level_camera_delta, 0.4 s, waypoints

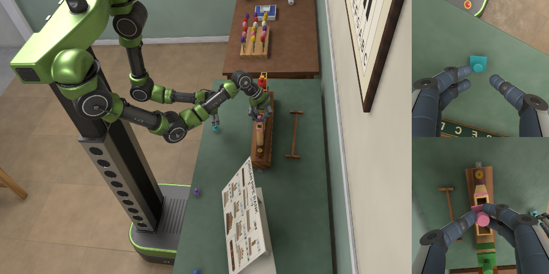R 77 1179 1089, -1 100 0, -99 -1 16, 7, tips 0 -12 145, 12 11 146, -12 13 146. L -155 1399 1308, -1 100 1, -18 -1 98, 26, tips 0 22 146, 12 -21 146, -12 -21 147. Base. Camera 1481, -11 76 64, 99 14 0

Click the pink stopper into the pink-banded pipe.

R500499499500500500493t500507497i500493497m500493498 L500503499499499499501t500500500i500499500m500500500 B500500500
